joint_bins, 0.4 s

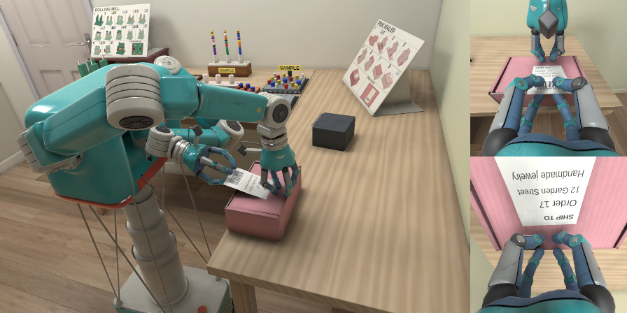R joints 118 33 -116 78 126 -62 12, 536 -95 88, 8 1 -100, 76 64 6, 23, tips 0 -16 123, 16 0 123, 0 20 124, -20 0 124. L joints 59 -4 -69 113 -22 -114 -155, 397 -84 114, 94 -10 -31, 15 -73 67, 22, tips 0 17 123, 17 0 123, 0 -18 123, -18 0 123. Torso joints 379. Base. Camera 695 -752 609, -33 79 -52, 94 31 -11

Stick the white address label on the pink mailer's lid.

132 131 131 129 129 123 128 55 128 128 129 128 128 128 128 126 127 130 128 128 128 128 128 129 128 127 128 44 128 128 128 128 128 128 128 128 128 128 128 128 128 128 128 128
